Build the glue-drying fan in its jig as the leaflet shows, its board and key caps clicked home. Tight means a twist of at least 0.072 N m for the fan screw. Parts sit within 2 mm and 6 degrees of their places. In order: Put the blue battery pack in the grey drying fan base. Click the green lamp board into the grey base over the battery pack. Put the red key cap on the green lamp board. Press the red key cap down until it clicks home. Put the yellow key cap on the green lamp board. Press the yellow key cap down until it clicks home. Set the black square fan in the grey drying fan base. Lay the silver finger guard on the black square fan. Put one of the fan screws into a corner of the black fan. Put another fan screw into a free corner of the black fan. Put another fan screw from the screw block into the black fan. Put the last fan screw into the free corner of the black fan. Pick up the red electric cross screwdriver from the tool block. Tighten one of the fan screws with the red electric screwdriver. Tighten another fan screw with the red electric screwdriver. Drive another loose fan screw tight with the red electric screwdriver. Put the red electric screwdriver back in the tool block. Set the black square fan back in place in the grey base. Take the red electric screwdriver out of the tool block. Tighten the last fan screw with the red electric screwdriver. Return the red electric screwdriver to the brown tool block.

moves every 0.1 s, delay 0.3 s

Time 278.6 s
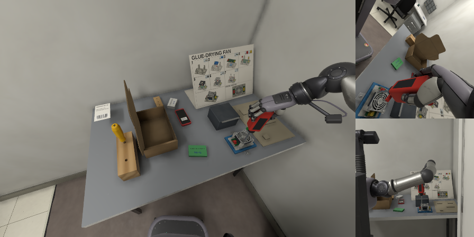C549 R575591327502599517400501506036t513514604i518562605m503562605r490562602e609555249 E502550

R500503500500501500500
hold
Rt501529491i500484496
R499503501
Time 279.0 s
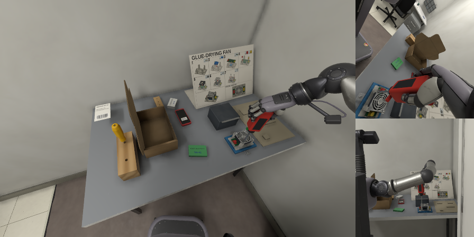C549 R575591327502599517400501507036t513514604i518562605m503562605r490562602e609555249 E502550

R499503501500501500500
hold
Re502507500
R500503501499501500500
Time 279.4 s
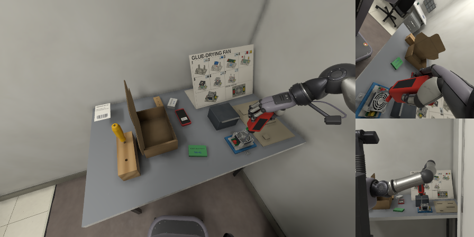C549 R575591327502598517400501508036t513514604i518562605m503562605r490562602e609555248 E502550

hold
hold
R500503500500501500500
hold
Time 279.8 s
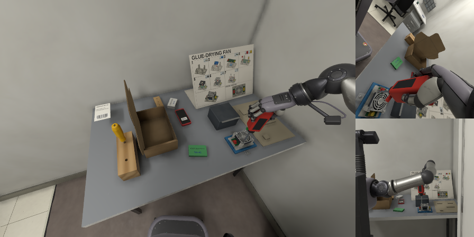C549 R575591327502599517400501509036t513513604i518562605m503562605r490562602e609556248 E502550

R500503500500501500500
hold
R499503501500501500500
hold
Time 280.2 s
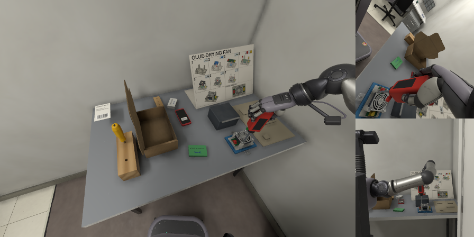C549 R575591327503599517400501509036t513513604i518562605m503562605r490562602e609557248 E502550

R500503501499501500500
R500503501499501500500
hold
R500503500500501500500
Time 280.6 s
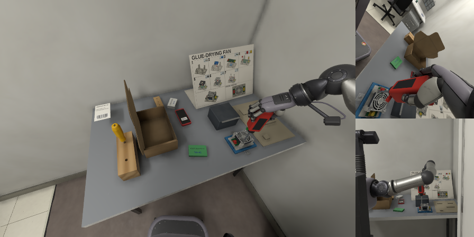C549 R575591327503598517401501510036t512513604i518562605m503562605r490563602e610557248 E502550

Rt505530492i499486497r500496500
hold
R499499501500500500500
Rt511531492i499489498
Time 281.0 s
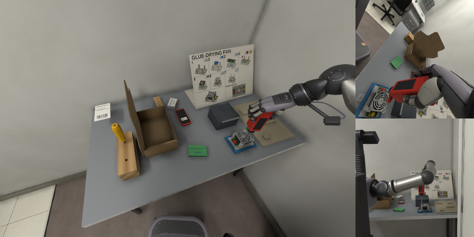C549 R575592327502598517401500511036t508513604i518561605m504563605r490564602e610557248 E502550

Rt514532492i499491498
Rt516532492r499494499
hold
Rt518533491m499491498r499494499
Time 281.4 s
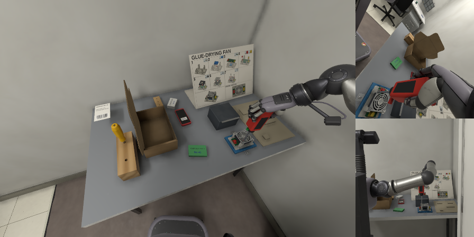C549 R575591327501599517400500509036t504512604i518558605m504562605r491565602e609557248 E502550

R499498501
R499498500500501499500t518533491
R500498499500493499500i499488497
R501499499500485500500
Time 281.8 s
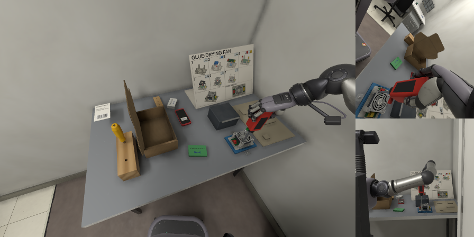C549 R575591327501599517400500509037t509512604i518560605m504562605r490565602e609556248 E502550

R501499499500479500500t506529491i499483496r500496499
R501499500500478500500
R500499500500484500500t500528491
Rt497527492r500498500
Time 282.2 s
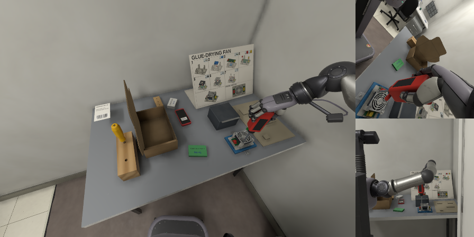C549 R576591326500599517400501495036t520515604i518564605m503562605r490561602e608554251 E502550

Rt495527492i500481495r500498500
hold
Rt495527492r500497500
hold
